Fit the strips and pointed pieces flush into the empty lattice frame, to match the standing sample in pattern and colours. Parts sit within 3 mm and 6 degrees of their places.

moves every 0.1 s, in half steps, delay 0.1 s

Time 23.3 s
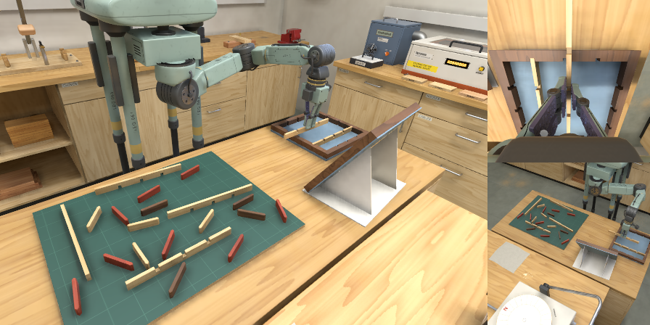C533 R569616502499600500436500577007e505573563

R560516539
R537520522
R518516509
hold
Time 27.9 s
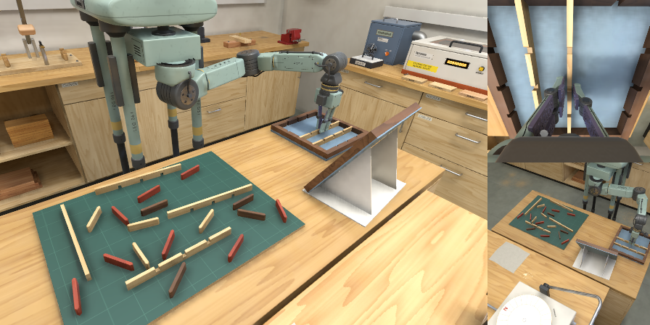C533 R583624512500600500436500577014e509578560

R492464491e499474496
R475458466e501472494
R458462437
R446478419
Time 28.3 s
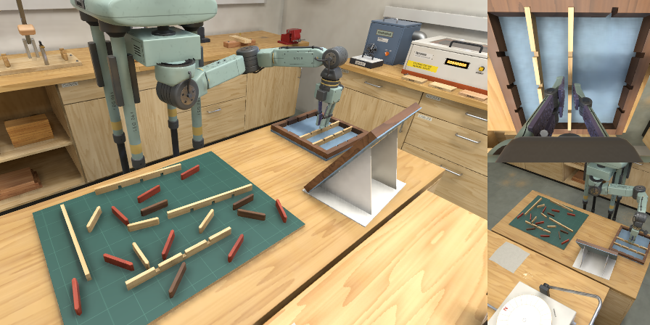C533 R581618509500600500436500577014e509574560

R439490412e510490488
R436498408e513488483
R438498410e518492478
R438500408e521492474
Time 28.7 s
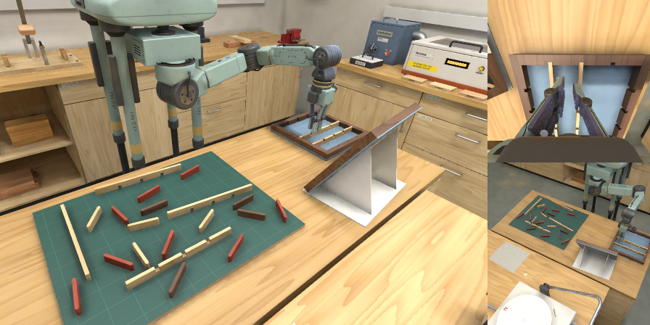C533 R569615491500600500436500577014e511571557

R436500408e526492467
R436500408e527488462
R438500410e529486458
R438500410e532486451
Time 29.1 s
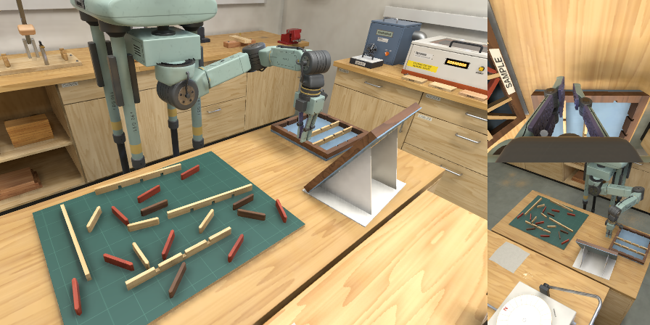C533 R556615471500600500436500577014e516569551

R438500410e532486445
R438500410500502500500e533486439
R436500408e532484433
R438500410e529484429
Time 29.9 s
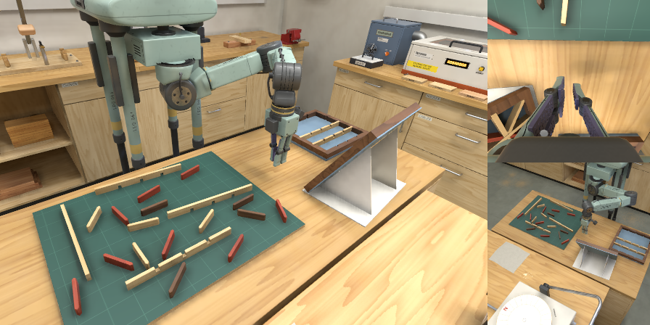C533 R530615433500600501436500577014e529562522

R438500410e513488408
R438500410e508490405
R438498408e502488402
R438500410e496490403
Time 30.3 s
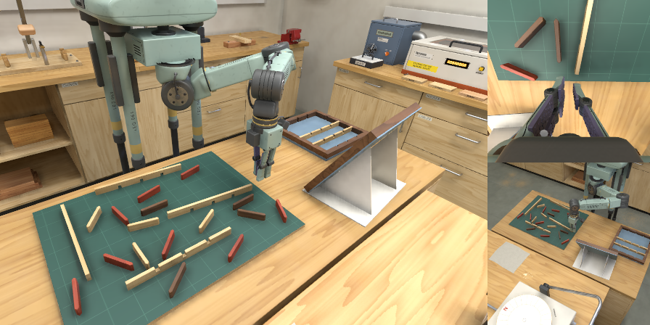C533 R517614413500600501436500577014e532559501

R436500408498502500500e489492400
R436500408e483494399
R438498410e477496401
R438498408e471498400
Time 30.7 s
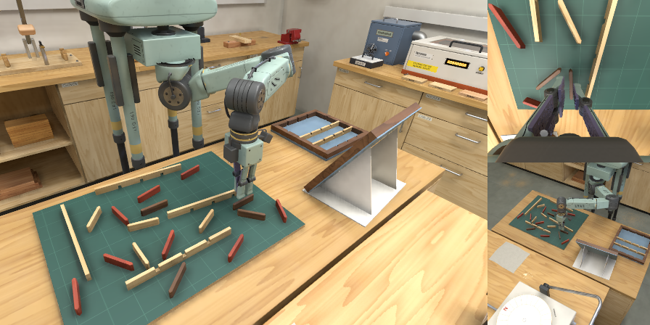C533 R504615394500600501437499578014e530557480

R438500408e465502403
R438502410e460504406
R439500412e456506409
R441502415e453508415
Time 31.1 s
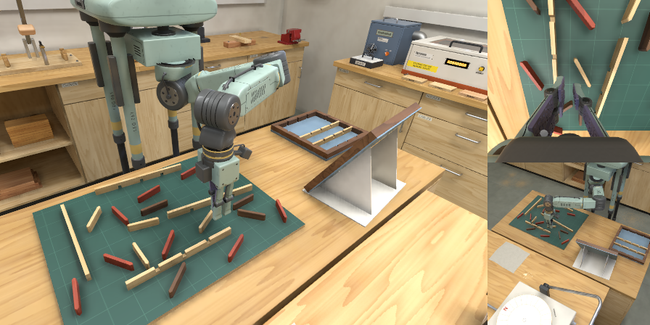C533 R490614374500600501437499578014e523557458

R446506421e451510424
R460514440
R474518460
R490512481
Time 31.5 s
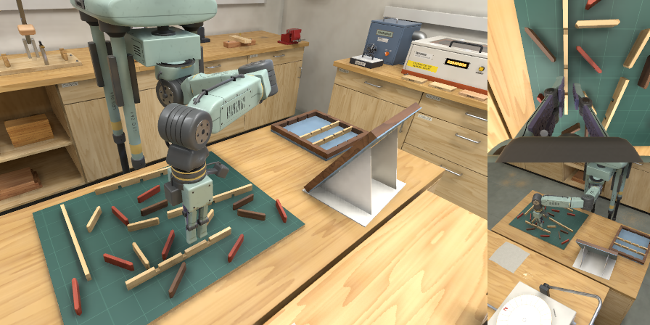C533 R479616358500600501437499578014e513559441

hold
hold
hold
R500514500
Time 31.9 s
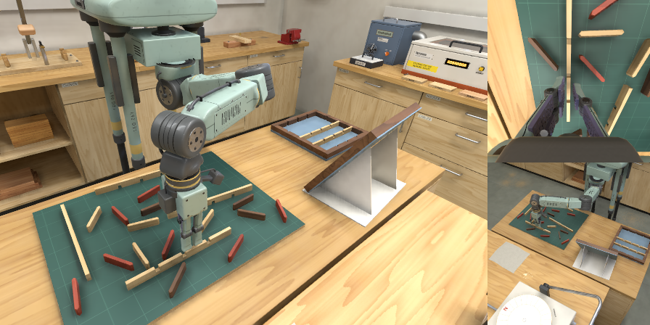C533 R478617356500600500437500578014e512560439

R500526500
R502534500
R500532502
R500528502e504506501
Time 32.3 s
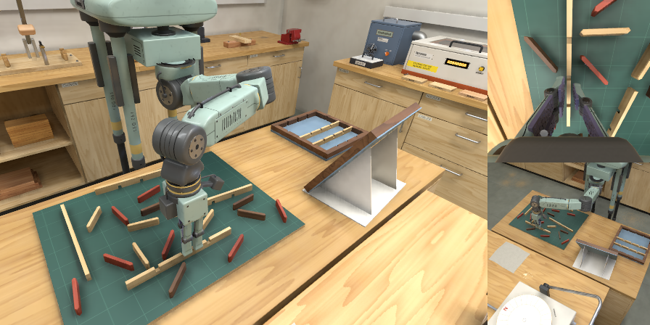C533 R478622356500600500437500578014e513563439

R500522500
R500514500
hold
hold
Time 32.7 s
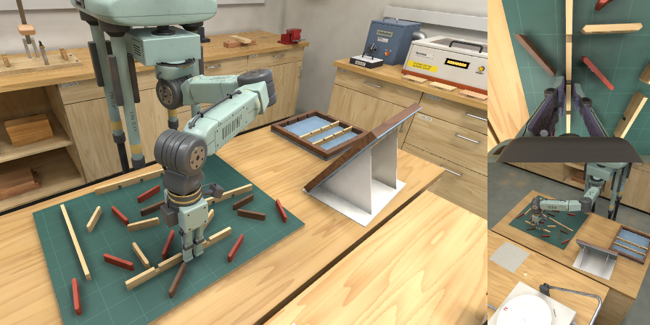C533 R478626356500600500437500578014e513564439

R500500500500500500485
hold
hold
hold
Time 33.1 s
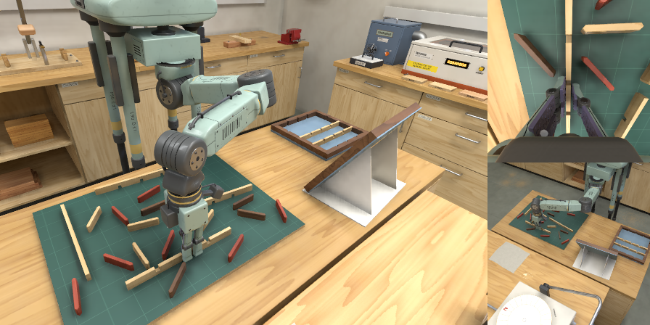C533 R478627356500600500437500578008e513564439

hold
hold
hold
hold
R500478500
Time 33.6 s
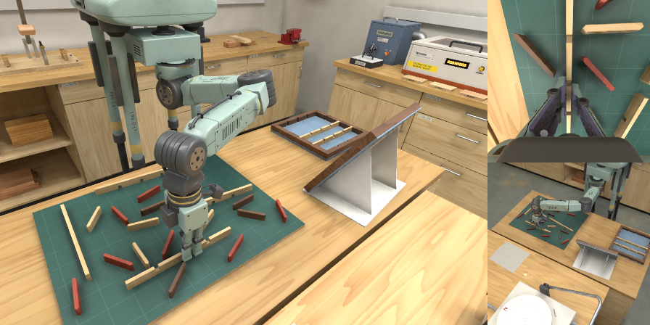C533 R478627356500600500437500578007e513564439

R505458505
R520448533
R539456566e537468566
R553470588e549470588
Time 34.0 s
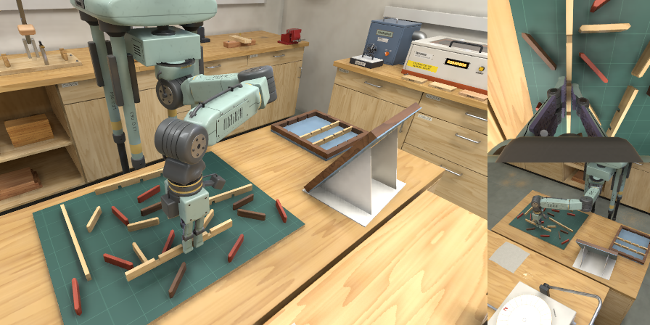C533 R480620358500600500437500578007e514562442

R557488597e551482596
R557498599e550492601
R560502603e544496606
R562500602e537498609
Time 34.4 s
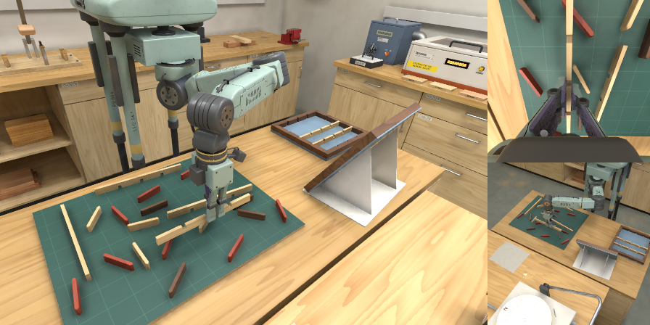C533 R491616378500600499437501578007e525557462

R560502603e529502611
R560502601e523504610
R560502603e515504613
R558500601
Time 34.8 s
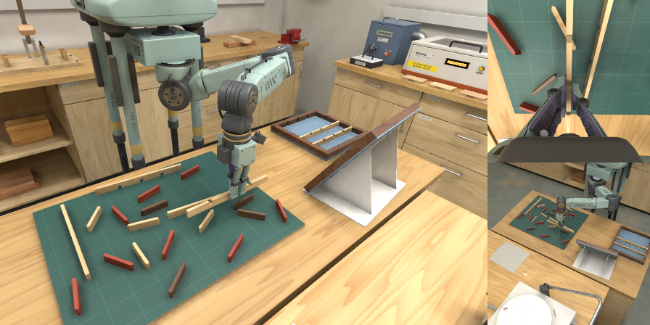C533 R505616402500600499437501578007e532557492

R558502601
R560500601e495514611
R560500601502498500500e486512610
R559500599e479514606
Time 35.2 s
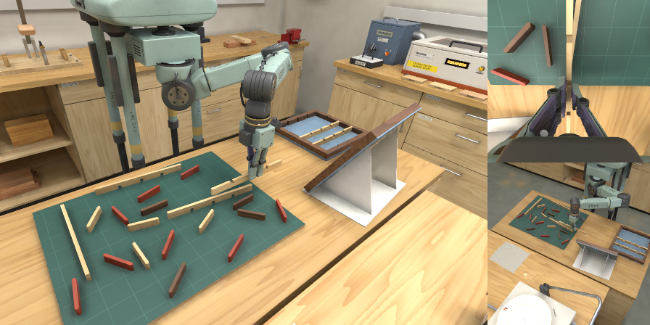C533 R515616421500600499437501578007e531560510

R559502599e475518603
R560502601e468520600
R560500601e463520595
R559500599e459520587
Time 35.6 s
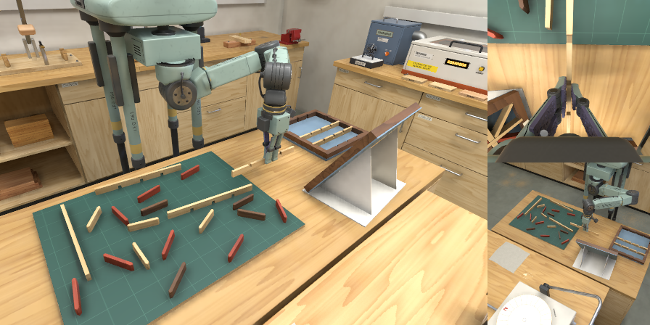C533 R528616442500600500436501577007e526564532

R559500599e457520583
R560500601e455518574
R559500599e455518565
R560500601e455520561
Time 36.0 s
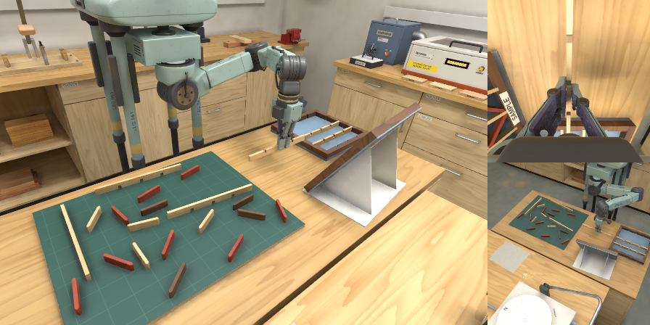C533 R542616466500600500436500577007e514569553

R557500597e459518551
R557502599e458508545
R560502601e453482540
R559500599e455478533
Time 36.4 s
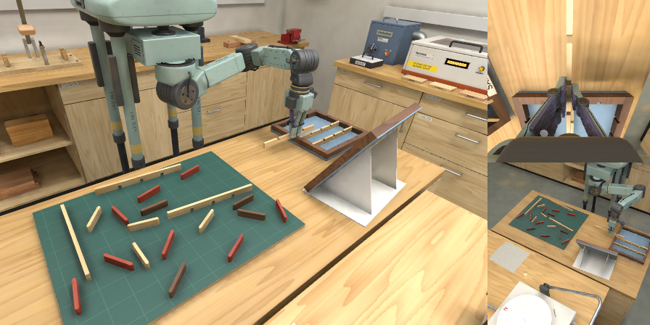C533 R552616484500600500436500577007e507572561

R560498601e464492527
R559500599500498500500e475508521
R559502599e483510516
R557506595e490510510
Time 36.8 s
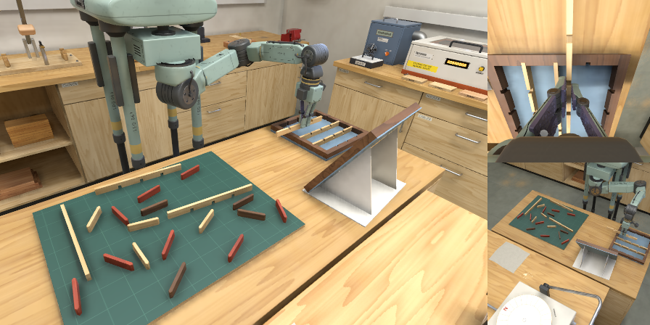C533 R564616506500600500436500577007e499570567

R551508588e493510507
R539516566e499512504
R524520538e497512505
R514516518
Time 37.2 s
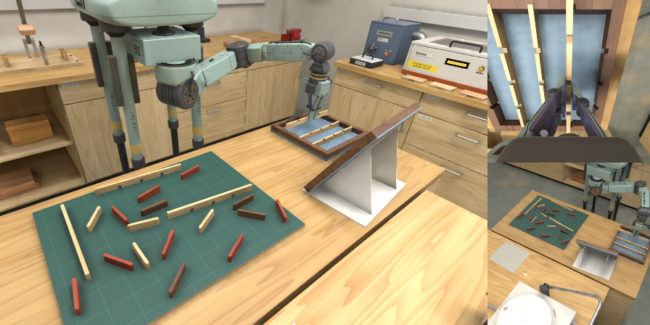C533 R574618524499600499436500577007e498573569

hold
hold
hold
hold
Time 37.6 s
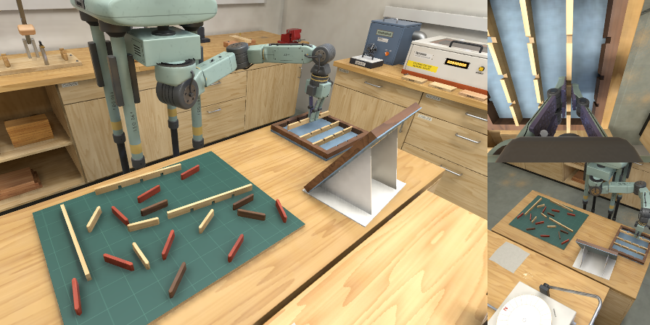C533 R576620526500600500436500577007e498574569

R500502500
R500506500
hold
R500504500
R500502498
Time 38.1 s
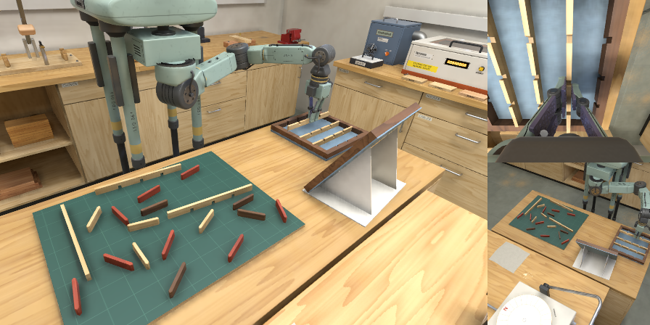C533 R576621526500600500436500577007e498574569

hold
R500502500
R500502502500498500500
R498502502
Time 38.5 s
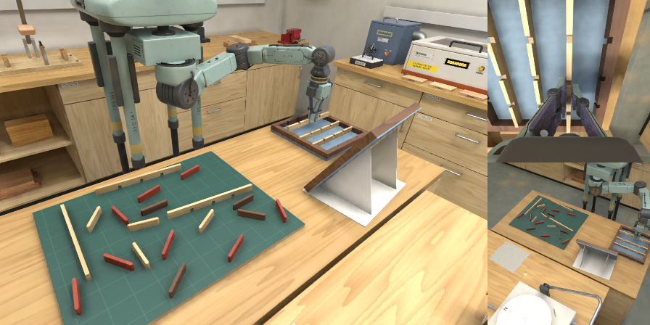C533 R576621526500600500436500577007e498574569

hold
hold
R500500498
hold
R502500498
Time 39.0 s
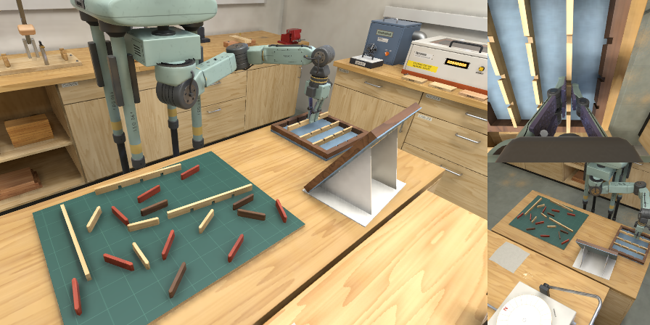C533 R576621526500600500435500576007e498574569

R502500500
R500502502
hold
R500502500
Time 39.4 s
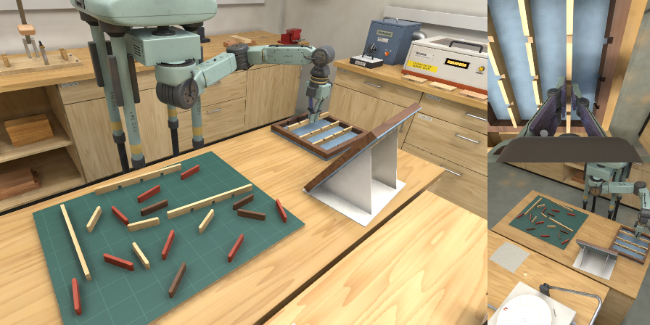C533 R576622526500600500435500576007e498575569

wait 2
R500506500
R500512500
R500514500
R500514500
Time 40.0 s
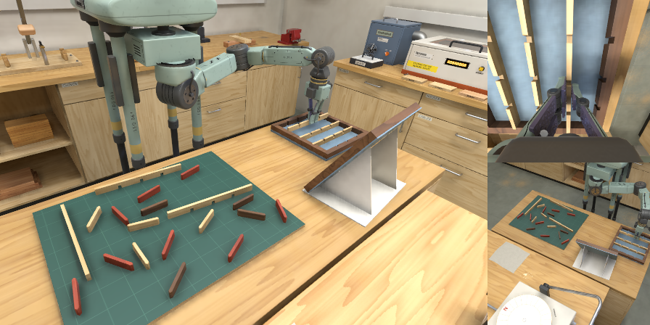C533 R576623526500600500435500576007e498575569

R500514500
R500512500
R500508500
R500504500500500500510
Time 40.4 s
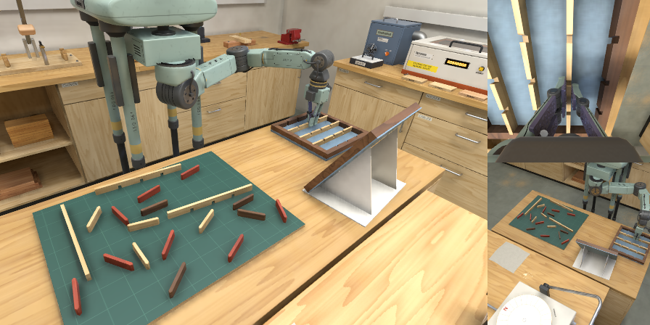C533 R576626526500600500435500576007e498577569

R500502500500500500508
hold
hold
R500496500
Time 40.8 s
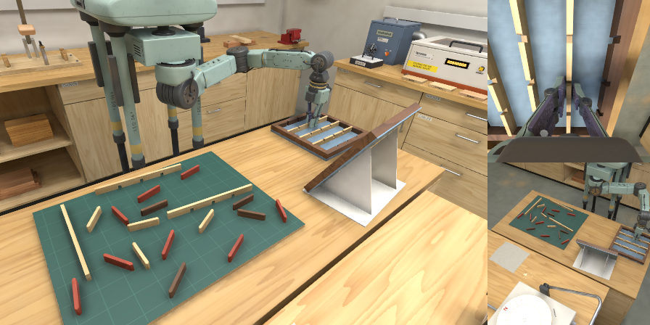C533 R576626526500600500435500576015e498577570

R500480500
R497462496e499474496
R483450477500502500500
R466448451
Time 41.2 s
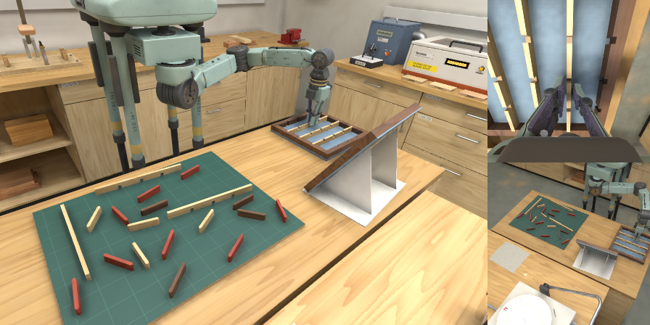C533 R576623526500600500435500576015e498575569

R452464430500502500500e499478496
R444484417500504500500e501484496
R439496414e508488490
R436498408500504502500e514490487
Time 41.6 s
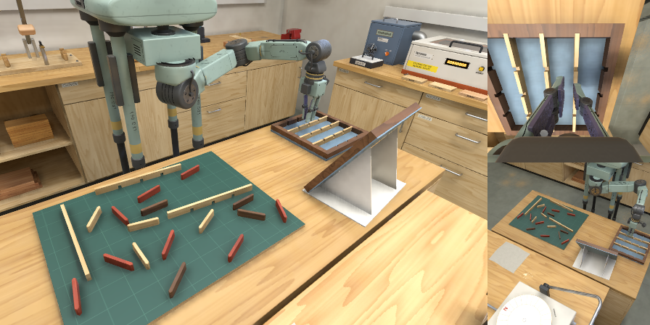C533 R567615513501600500437500577015e497570568

R436500410e517490484
R438500410498504500500e523492479
R438500410e526488475
R439500412498502502500e529484470
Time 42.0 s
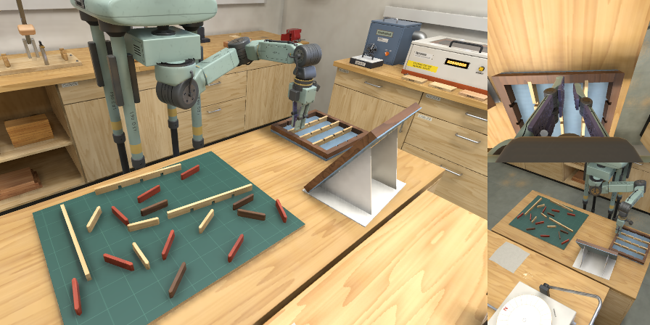C533 R554615493501600501439500579015e501568565

R436500408498504502500e536484463
R438500410e537482458
R439500412500504500500e540482452
R439500412e543482445
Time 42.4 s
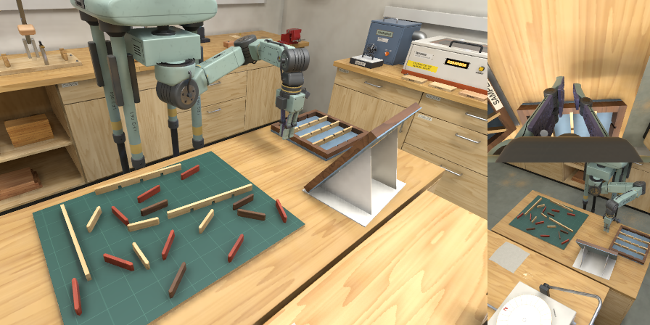C533 R539615472501600501440500580015e510563555

R439500412498502500500e541480439
R438500410498504502500e542478433
R439500412498504502500e541478425
R438500410498504500500e539478417
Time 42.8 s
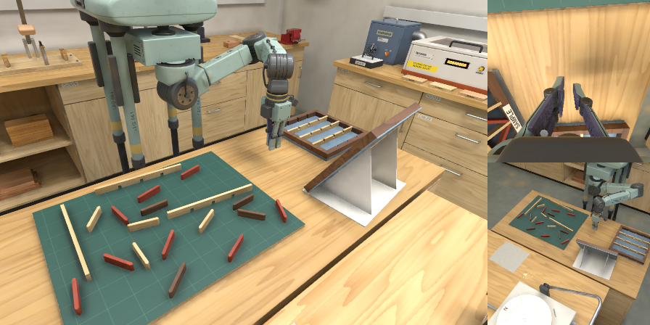C533 R528615456501600501442500582015e517559545

R438500410e544498412
R439500412498502500500e547516404
R438500410498504502500e538506399
R439500412e523488398
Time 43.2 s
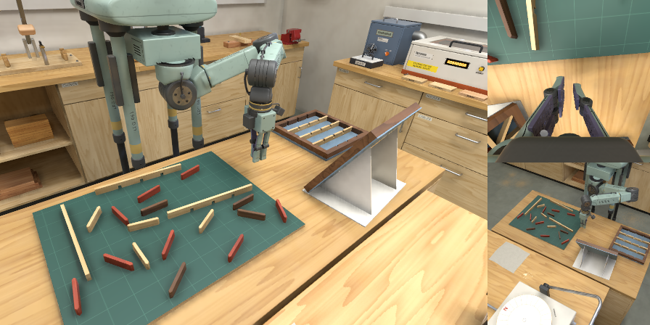C533 R515614436501600501444500583015e526558526

R439500412500504500500e524504392
R439500412e524522388
R441504413498504500500e512516392
R445508423e501502406
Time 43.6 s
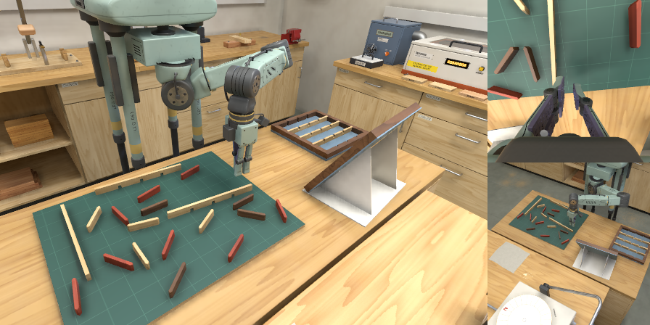C533 R502614418500600501446499584015e532558502

R459512443e495498430
R475516462e496500456
R491512483498502500500
R497504494
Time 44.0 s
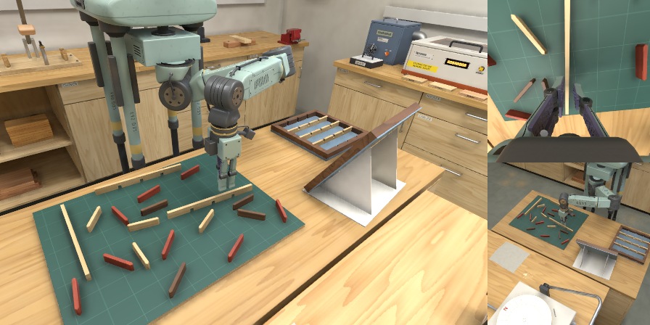C533 R493617405500600501447499585015e532559486

hold
hold
R500512502
R500524502
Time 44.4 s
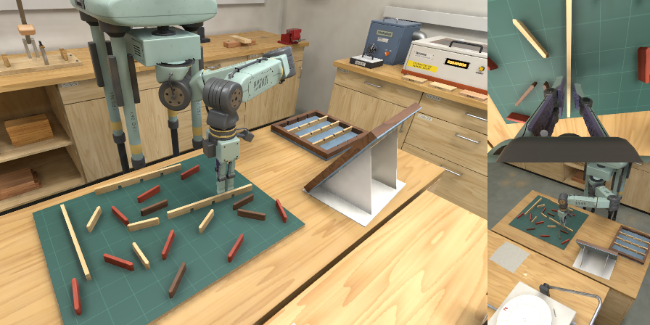C533 R493618404500600500448500585015e532559486

R500532500
R500532500
R500528500
R500520500
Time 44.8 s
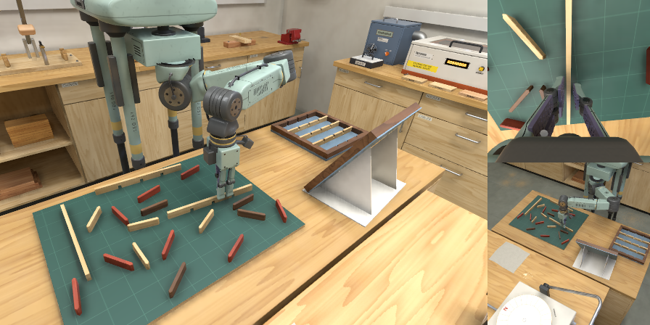C533 R493624404500600500448500585015e533563485

R500512500
hold
hold
R500500500500500500485
